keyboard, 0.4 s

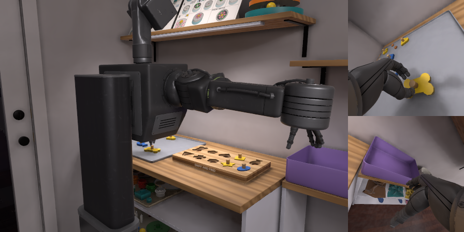R 426 262 883, 0 100 0, 97 0 24, 81, tips 13 -10 103, 18 89 104, 3 90 105, -11 90 102, -24 88 86. L -131 423 1510, 0 100 0, -16 0 -99, 29, tips 13 -19 104, 20 -60 105, 6 -60 105, -8 -34 55, -18 -33 50. Base. Camera 480, 0 18 98, 100 1 0

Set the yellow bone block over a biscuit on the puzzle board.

L> d1 f19 w1 x15 thumb 0 -4 0 index 0 5 0 middle 0 4 0
